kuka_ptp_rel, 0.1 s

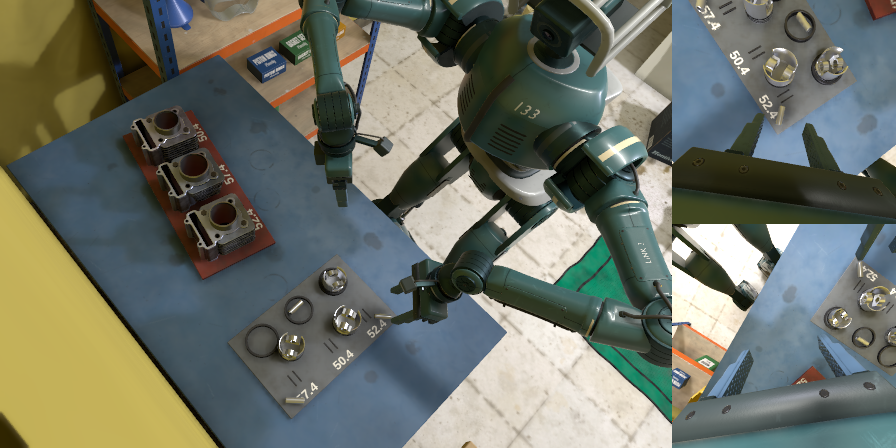R joints 105 23 -95 90 -64 89 -82, 435 -44 1002, -18 11 -98, 52 85 0, 91. L joints 109 62 -123 125 -107 50 36, 435 207 882, 36 -23 -91, -55 -84 0, 54. Torso joints 349. Base. Camera 834 380 1866, -34 -35 -87, -85 51 13

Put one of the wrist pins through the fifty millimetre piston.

R: PTP_REL {A1 -1.70, A2 -1.02, A3 -0.21, A4 -2.06, A5 0.41, A6 -2.81, A7 4.86}
R: GRIP(85.5)
L: PTP_REL {A1 -0.62, A2 -0.05, A3 -0.13, A4 -0.27, A5 -0.56, A6 -0.64, A7 0.20}
L: GRIP(23.8)
